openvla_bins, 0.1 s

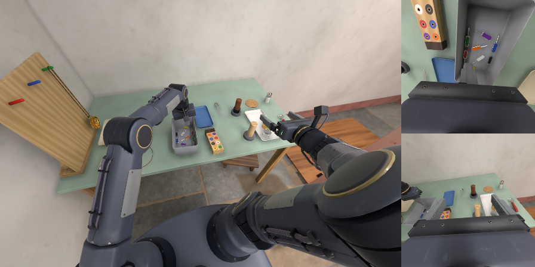R 294 -66 552, -18 -53 83, 98 -12 14, 110. L -73 -59 800, 11 52 85, -97 24 -2, 0. Camera 708, 0 -64 -77

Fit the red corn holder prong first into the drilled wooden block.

128 128 128 128 128 128 255 129 127 129 130 127 132 0
